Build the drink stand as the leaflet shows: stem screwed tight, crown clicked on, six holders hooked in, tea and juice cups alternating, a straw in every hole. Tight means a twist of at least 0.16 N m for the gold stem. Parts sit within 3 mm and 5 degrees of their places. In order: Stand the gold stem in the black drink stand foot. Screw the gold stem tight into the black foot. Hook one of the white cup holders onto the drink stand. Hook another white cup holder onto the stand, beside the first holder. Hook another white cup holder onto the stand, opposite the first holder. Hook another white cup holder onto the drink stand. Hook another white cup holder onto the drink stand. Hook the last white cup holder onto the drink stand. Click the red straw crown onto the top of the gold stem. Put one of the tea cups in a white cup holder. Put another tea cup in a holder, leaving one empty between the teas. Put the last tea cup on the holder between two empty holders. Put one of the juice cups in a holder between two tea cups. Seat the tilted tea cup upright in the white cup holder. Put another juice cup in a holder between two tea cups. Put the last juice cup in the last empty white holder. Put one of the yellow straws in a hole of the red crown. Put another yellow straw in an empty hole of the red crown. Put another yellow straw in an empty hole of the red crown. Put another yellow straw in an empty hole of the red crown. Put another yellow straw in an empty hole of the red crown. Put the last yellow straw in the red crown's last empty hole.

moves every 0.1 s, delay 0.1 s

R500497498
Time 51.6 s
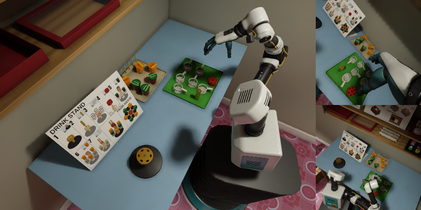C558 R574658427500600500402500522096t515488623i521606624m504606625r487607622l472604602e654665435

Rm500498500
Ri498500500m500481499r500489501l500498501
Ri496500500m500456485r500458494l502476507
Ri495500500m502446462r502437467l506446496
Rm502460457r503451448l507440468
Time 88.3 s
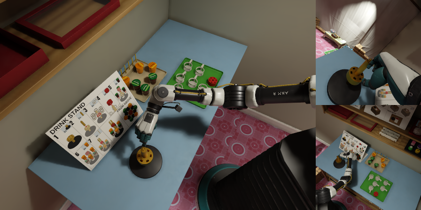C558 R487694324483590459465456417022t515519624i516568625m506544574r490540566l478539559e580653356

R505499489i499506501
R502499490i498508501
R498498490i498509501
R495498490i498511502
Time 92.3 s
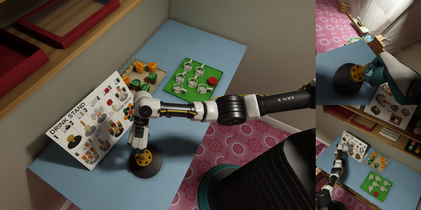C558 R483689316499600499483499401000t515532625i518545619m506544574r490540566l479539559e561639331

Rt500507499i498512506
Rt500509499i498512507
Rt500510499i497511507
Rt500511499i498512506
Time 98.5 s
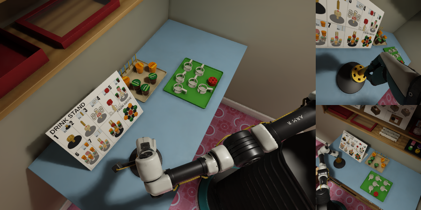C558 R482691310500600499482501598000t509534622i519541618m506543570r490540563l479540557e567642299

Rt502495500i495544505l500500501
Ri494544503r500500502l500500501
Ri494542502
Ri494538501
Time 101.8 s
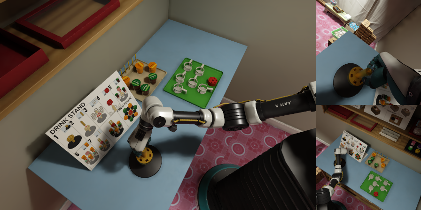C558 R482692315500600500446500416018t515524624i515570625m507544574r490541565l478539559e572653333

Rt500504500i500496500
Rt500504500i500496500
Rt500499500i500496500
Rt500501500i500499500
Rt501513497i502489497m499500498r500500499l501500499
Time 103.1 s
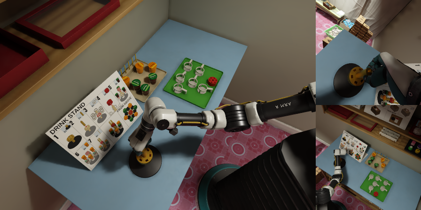C558 R482692315500600500435500424009t513530624i515564625m507544567r490540559l479539554e574655333

R500498499500521500500
R500498500500520500500t509530488m500500497r500501498l500501498
R500498500501520501500
R500498500501519501500t512530488m500501498r499501499l500501499
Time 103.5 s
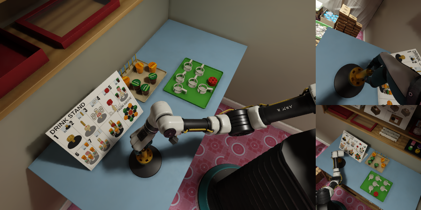C558 R482692314501600499416500445009t509530624i515563625m507544564r490541557l478541552e578660331

R501498499500498500500
hold
Rt513531488i505474489r500501499
hold
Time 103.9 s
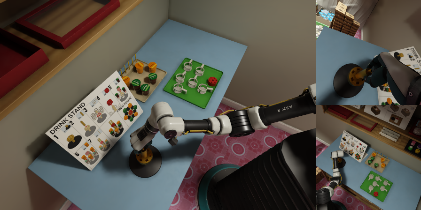C558 R482692315501600499416500446009t511529624i515563625m507545563r490542556l478541551e579660330

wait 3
Rt512531487
hold
hold
R502498498500504500500
R502498498500508500500
R502498498500511500500t513531487
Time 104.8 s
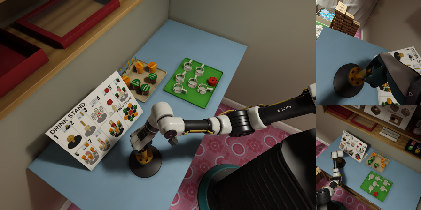C558 R482692315501600499415500447009t511530624i515563625m507545563r490543556l478542551e579661330

R502498498500511500500
R502498498500511500500
R501498499500499500500t515531487
hold
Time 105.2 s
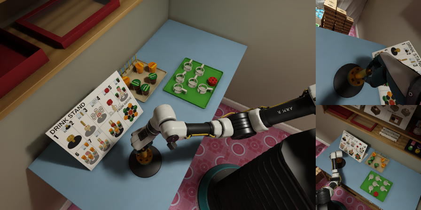C558 R482692315501600499409500460009t510530624i516563625m507545563r490543556l478542551e581662328

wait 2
Rt515531486i504475489
Rt513526490i503479492
Rt505510498i501492498
R502499498t500499500i501501500
Rt500497500i500503500
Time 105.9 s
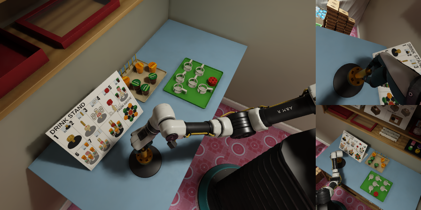C558 R482692315501600499411500455010t512529624i516563625m507545563r490543556l478542551e580661329

R502498499t500496500i500505500
Rt503490500i500511500m500499505r500499502l500499503
R501495500t503491500i499508500m500499506r500498506
R501489500t502495500i499504500m500500506r500499504l501498506
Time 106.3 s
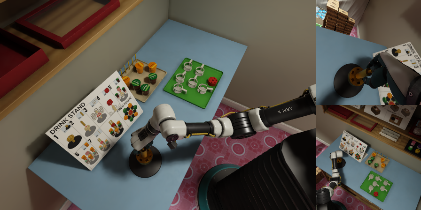C558 R482692315501600499410500456019t512523624i516570625m507545564r490542556l478541552e580662329

R501481500t501500500m500500506r500499507
R501473499m499499505l500500503
R502468499l500500502
R501470499m500500502r500500502
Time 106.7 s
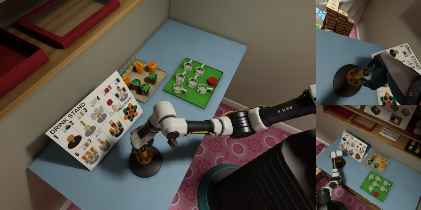C558 R482687315501600499410500456025t514519624i515574625m506544572r490540564l478539558e579661329

R501478500
R501487499500500500500l501500501
hold
hold
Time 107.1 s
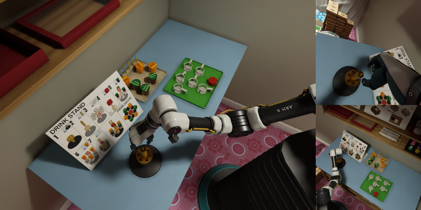C558 R482678315500600499410500456024t514519624i515574625m506544574r490540566l478539559e577658329

hold
Rt501499501i500501501
Rt500493501i501509502m499500509
Rt500483501i504519501m498510531
Rt500475499i506525499m498539546
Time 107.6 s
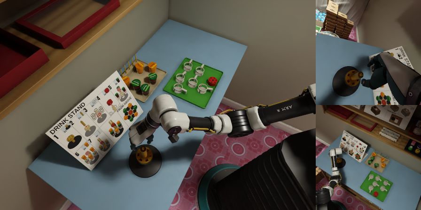C558 R482678315500600499410500456032t515515625i516581627m506543581r490540566l479539559e577658329

Rt501476498i506519498m500553539
Ri505512497m502549517
Rm502525502
Ri501503499m501512499
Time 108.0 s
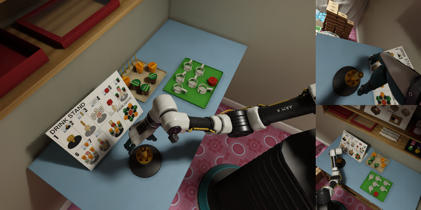C558 R482678315500600499410500456096t515489623i523604625m506599626r490540566l479539559e577658329

hold
R502498500t500504501i500497501m500497500
R504499507500499500500t500509501i500490501m500488500
R507500518499498500500i500491501m500488500
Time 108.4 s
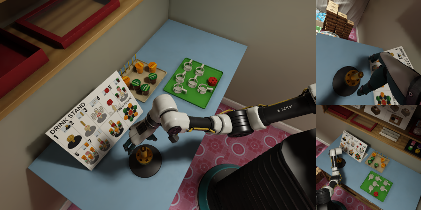C558 R482678315500600499410500456096t516490624i523604625m506602625r490540566l479539559e577658329

R511501532498496500500t499506500i500494500m500495500
R514502541498495499500t499506500i500494500m500497500
R517505548498494499500t500506501i500496501m500497500
R520508551498493498500t500503500i500498500m500499500
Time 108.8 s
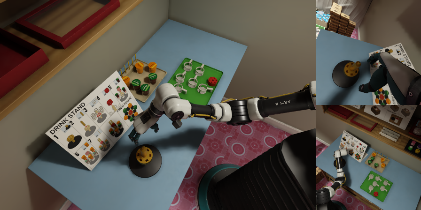C558 R486679328501600497413500451078t515500624i523593625m506593625r490540566l479539559e580659342

R523511551497492498500i500499500m500499500
R524513549497491498500
R526518548497490498500
R527520546497490498500
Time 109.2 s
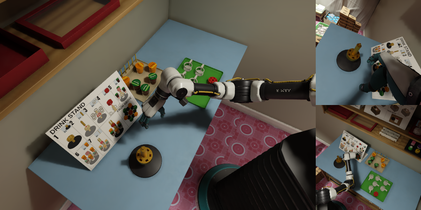C558 R495684348504600494419500441075t515502624i523592625m506592625r490540566l479539559e588654365

R529523544497490498500
R530524543498491498500
R532525541498491499500
R533523540499491499500
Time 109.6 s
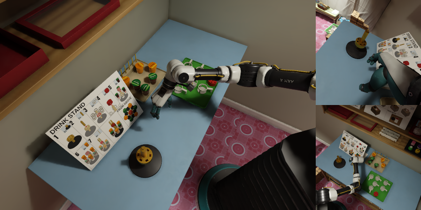C558 R506694366508599492428500431075t515502624i523592625m506592625r490540566l479539559e597646381

R536521539500492499500
R537518539500493500500
R539516539500494501500
R541514538501495501500
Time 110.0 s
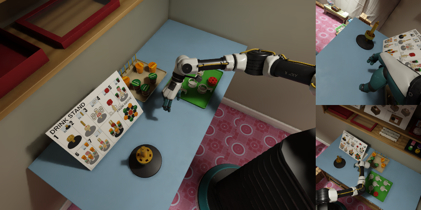C558 R520703382509599492436499423075t515502624i523592625m506592625r490540566l479539559e605638391

R543512538502496501500
R544510537502497502500
R544509537502497502500
R544508536502497502500
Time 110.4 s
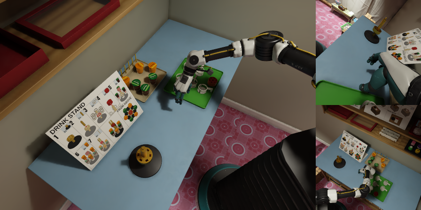C558 R537709398506600495440500420075t515502624i523592625m506592625r490540566l479539559e612624400

R544508536502497502500
R544508535501497503500
R543507534501497503500
R541506532501497502500
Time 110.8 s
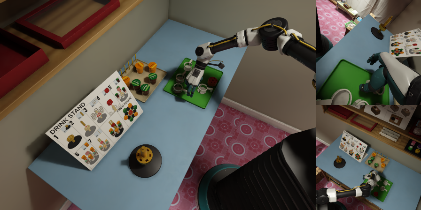C558 R554713414502600498443499418075t515502624i523592625m506592625r490540566l479539559e613612403

R535505527502498501500
R530504520501498501500
R521502514501499501500
R514500508
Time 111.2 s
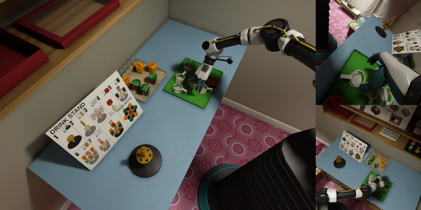C558 R567716425500600499445499416075t515502624i523592625m506592625r490540566l479539559e616614404

R507499502501499500500
hold
hold
hold
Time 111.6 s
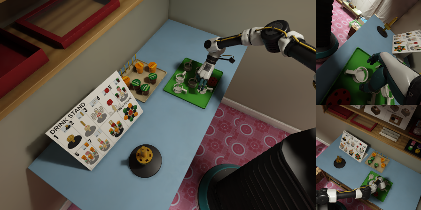C558 R569717427500600500446500416075t515502624i523592625m506592625r490540566l479539559e617615404

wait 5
R500496497
R499496496
hold
hold
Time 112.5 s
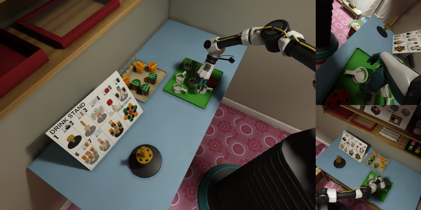C558 R569717426500600500446500416075t515502624i523592625m506592625r490540566l479539559e617615404

hold
R502503498t500506500i500495500m500495500
R502510498500501500500
R502514497t500506500i500495500m500495500
R501513497t500505500i500495500m500495500
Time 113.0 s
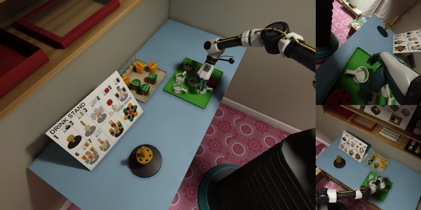C558 R569719427500600500446500416067t515506624i523588625m506588625r490540566l479539559e618618403

R501510497t500505500i500495500m500495500
R500507497t500505500i500495500m500495500
Rt500504500i500495500m500495500
R500499497t500504500i500495500m500495500
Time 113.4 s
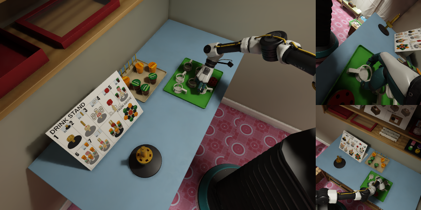C558 R569724426500600500445500416055t515512624i523582625m506582625r490540566l479539559e619626401

Rt500499500i501500500m500499500
Rt500508500i500497500m500497500r500500499l500500499
Rt501517498i499493499m500494498r500500497l500500497
Rt502523497i499490499m500491498
Ri499490499m500490498r500500497l501500497
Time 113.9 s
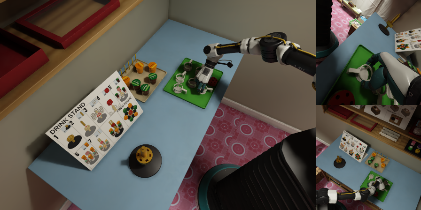C558 R569725426500600500445500416051t515514624i524580625m506579625r490540565l479539558e619626401

Rt502522496i499488499m500488498r500500497
Rl501501498
R500491498i499488498r500500497l500500498
R500481498
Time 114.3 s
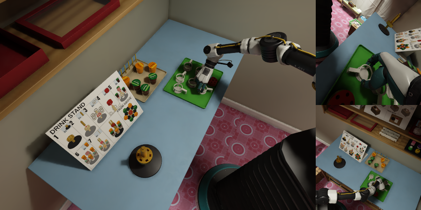C558 R569725426500600500445500416048t515515624i524579626m506578625r490540561l479540555e619626401

R493472494500501500500r500501497l500500498
R482469487500504500500
R469474478500507500500
R460482471500509499500t501522496r500501498l500501499
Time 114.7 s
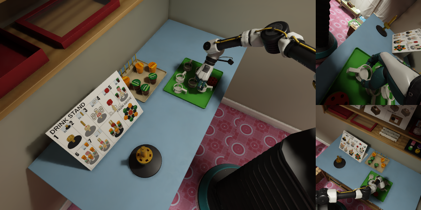C558 R566717425500600500444500417048t515515624i524578625m506578625r490541558l479540553e616614404

R455488468500510500500
R452489468500510500500
R453490469500511500500r499501499l500501499
R453490469500511501500
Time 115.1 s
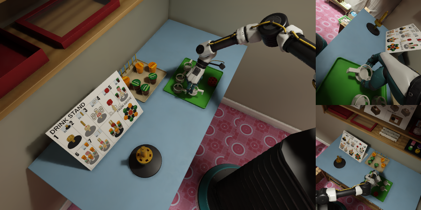C558 R549712414501600500433501425048t515515624i524578625m506578625r490542556l478541552e611608404

R453491468501511501500
R453491468501511501500
R454491467501511501500
R455491465500511501500
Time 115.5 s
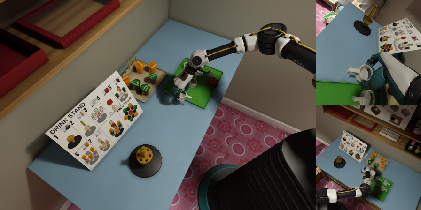C558 R530709402501600500423501436048t515515624i524578625m506578625r490542556l478542551e613619402

R457492463500511501500
R458492460501511500500
R460492458501511500500
R462492455501511500500
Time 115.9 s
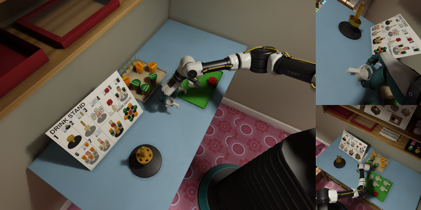C558 R512706388500600500415500448048t515515624i524578625m506578625r490542556l478542551e609639392

R466493454501511500500
R468492453501511501500
R469492453500511501500
R470492452500511500500
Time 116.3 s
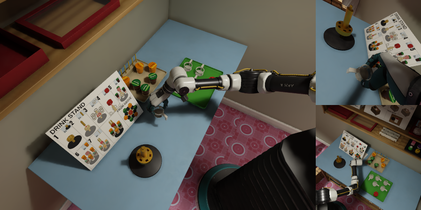C558 R498703370501600500408501462048t515515624i524578625m506578625r490542556l478542551e599654375

R470492452501510500500
R470491451501510500500
R471491453501510500500
R473492455500510501500
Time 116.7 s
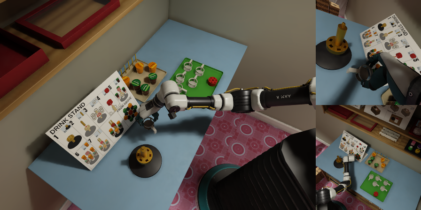C558 R485700351501600500403501475048t515515624i524578625m506578625r490542556l478542551e587660353

R477494462500509501500
R482497469500507501500
R488500479501505500500
R494504488
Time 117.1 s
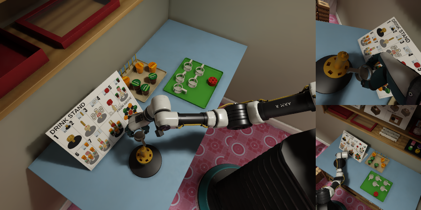C558 R475699336500600499401500488048t515515624i524578625m506578625r490542556l478542551e578659336

R499504496
R501502499500500501500
hold
hold
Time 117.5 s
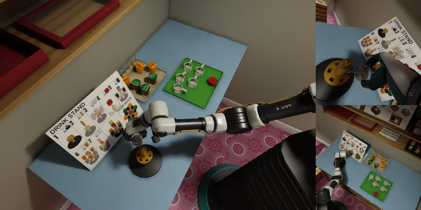C558 R473701333501600500401501490048t515515624i524578625m506578625r490542556l478542551e576658332

hold
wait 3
R502499501
hold
hold
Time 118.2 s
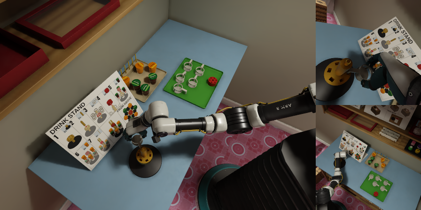C558 R473701333500600500401500490048t515515624i524578625m506578625r490542556l478542551e577658332

hold
Rt503522495m500490497r500501500
hold
hold
R500499501501501500500
